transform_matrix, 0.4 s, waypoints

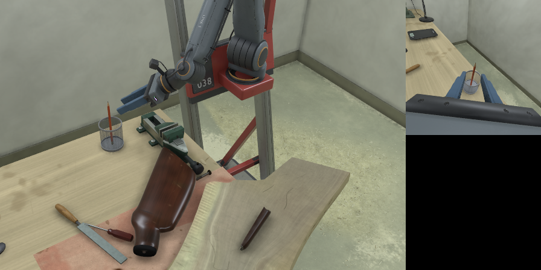R 37 -522 183, -54 -61 -58, -75 67 0, 45. Camera 1248 -1094 1141, -62 47 -63, 58 82 4
matrix: -0.384 -0.746 -0.545 0.037 -0.434 0.666 -0.606 -0.522 0.815 0.004 -0.579 0.183; gripper: 0.045

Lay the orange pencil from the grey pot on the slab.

matrix: -0.386 -0.744 -0.546 0.012 -0.433 0.669 -0.605 -0.546 0.815 0.004 -0.580 0.157; gripper: 0.038
